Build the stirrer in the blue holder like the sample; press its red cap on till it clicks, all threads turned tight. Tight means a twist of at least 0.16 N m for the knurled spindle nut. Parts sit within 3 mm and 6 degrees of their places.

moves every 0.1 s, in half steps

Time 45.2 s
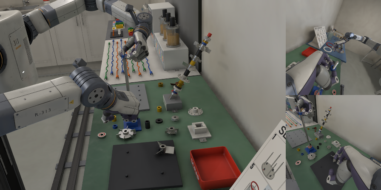C525 R476602429478589540587500549022t517521607i517572608m507544574r490540566l479539559e401556346 L477580495429550450444503583007t517469606i518439608m507455563r490457556l478458551e440534591

L500528500505500491500
L500536500508500488500
L500548500512498483500
L500560500515498480500
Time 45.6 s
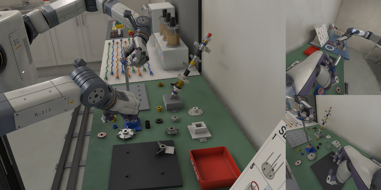C525 R476602429478589540587500549022t517521607i517572608m507544574r490540566l479539559e401556346 L477587496433558453444503583007t517469606i518439608m507455563r490457556l478458551e441534591

L500574500
L500586500504500493500
L500592500
L502590501
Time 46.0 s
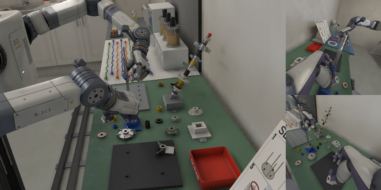C525 R476602429478589540587500549022t517521607i517572608m507544574r490540566l479539559e401556346 L477603496438564455444503583007t517469606i518439608m507455563r490457556l478458551e443541590

L500592500
L500590500
L500590500
L500588500
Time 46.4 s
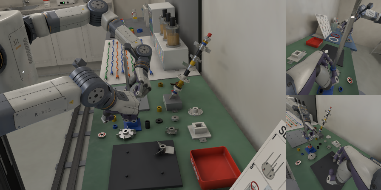C525 R476602429478589540587500549022t517521607i517572608m507544574r490540566l479539559e401556346 L477621496438564455444503583007t517469606i518439608m507455563r490457556l478458551e445552588

L500584500
L501574498
L501558498
L500544500
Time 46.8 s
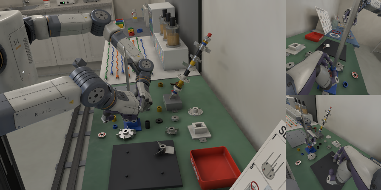C525 R476602429478589540587500549022t517521607i517572608m507544574r490540566l479539559e401556346 L477636495437564455444503583007t518469606i518439608m507455563r490457556l478458551e447563585

L502530501
L502522501t499497498i501506497
Lt500499499i501502499
Lt500501500i500499500
